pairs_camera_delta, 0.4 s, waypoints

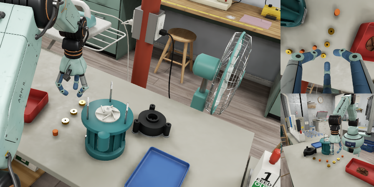R -247 -11 1036, -13 80 58, -83 -41 37, 38, tips 0 -27 146, 23 14 146, -23 13 146. Base. Camera 733, 13 -81 -58

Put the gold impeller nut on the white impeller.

position x=-7 y=+45 z=+32 rotation rx=+1.2 ry=-5.7 rz=-4.5 grip=+1 thumb thumb_x=+0 thumb_y=+0 thumb_z=+0 index index_x=+0 index_y=+0 index_z=+0 middle middle_x=+0 middle_y=+0 middle_z=+0 | base forward=+0 left=+0 turn_left=+0.0
